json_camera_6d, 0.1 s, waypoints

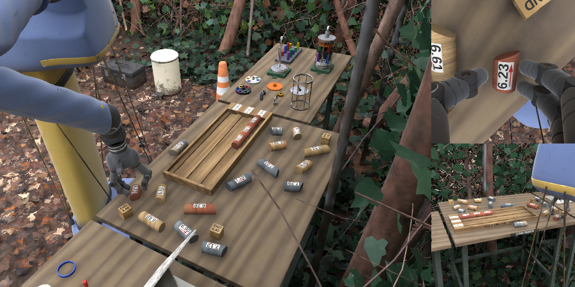R -290 156 1312, 16 78 60, -99 15 6, 38, tips 0 -31 177, 15 30 178, -15 30 178. Base. Camera 953, -4 -79 -61
{"arm": {"position": [-0.290, 0.156, 1.312], "rotation": [0.045, 0.603, -0.797, -0.986, 0.153, 0.060], "gripper": 0.038, "thumb": [0.000, -0.031, 0.177], "index": [0.015, 0.030, 0.178], "middle": [-0.015, 0.030, 0.178]}, "base": [0.000, 0.000, 0.000]}

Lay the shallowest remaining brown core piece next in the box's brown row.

{"arm": {"position": [-0.290, 0.161, 1.316], "rotation": [0.037, 0.603, -0.797, -0.986, 0.150, 0.067], "gripper": 0.039, "thumb": [0.000, -0.031, 0.177], "index": [0.015, 0.029, 0.178], "middle": [-0.015, 0.029, 0.178]}, "base": [0.000, 0.001, 0.000]}
